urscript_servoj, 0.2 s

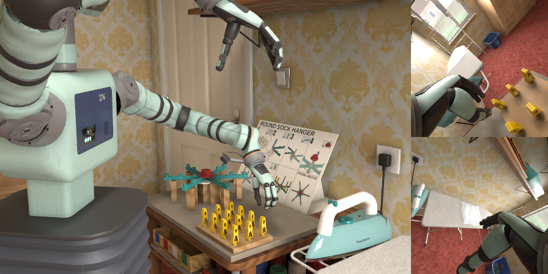R joints 121 69 -77 107 -119 103 -147, 453 -147 538, 0 0 -100, 100 0 0, 81, tips 13 -10 103, 18 89 104, 3 90 105. L joints 29 64 -38 106 86 -57 7, 451 258 127, 0 1 -100, -70 71 1, 22, tips 13 -22 104, 18 -57 105, 3 -56 105. Torso joints 334. Base. Camera 534 -905 567, -20 96 -20, 98 20 -3
servoj([2.1062, 1.2040, -1.3497, 1.8663, -2.0814, 1.8011, -2.5628]) # right
rq_move(0) # right
set_thumb([0.013, -0.010, 0.103]) # right
set_index([0.018, 0.089, 0.104]) # right
set_middle([0.003, 0.090, 0.105]) # right
servoj([0.4989, 1.1224, -0.6689, 1.8557, 1.5007, -1.0016, 0.1238]) # left
rq_move(186) # left
set_thumb([0.013, -0.022, 0.104]) # left
set_index([0.018, -0.057, 0.105]) # left
set_middle([0.003, -0.056, 0.105]) # left
set_torso([0.334])
set_base([0.000, 0.000, 0.0000])

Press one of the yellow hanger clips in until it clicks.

servoj([0.4704, 1.0441, -0.7043, 1.8073, 1.4134, -0.9559, 0.0895]) # left
set_thumb([0.012, -0.022, 0.105]) # left
set_index([0.018, -0.056, 0.105]) # left
